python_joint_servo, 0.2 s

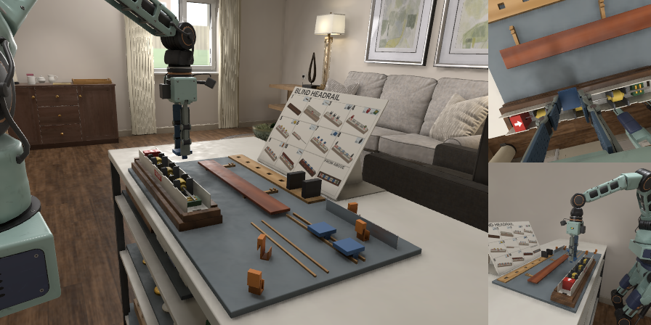R joints -60 50 -39 77 32 64 27, 504 354 131, 1 -1 -100, -18 -98 1, 39. Torso joints 394. Base. Camera 41 -501 371, 60 75 -28, 79 -62 2
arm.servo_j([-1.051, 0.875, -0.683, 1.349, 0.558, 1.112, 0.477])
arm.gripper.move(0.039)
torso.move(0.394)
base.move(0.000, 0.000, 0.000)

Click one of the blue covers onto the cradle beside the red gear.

arm.servo_j([-1.102, 0.924, -0.675, 1.232, 0.566, 1.169, 0.586])
arm.gripper.move(0.029)
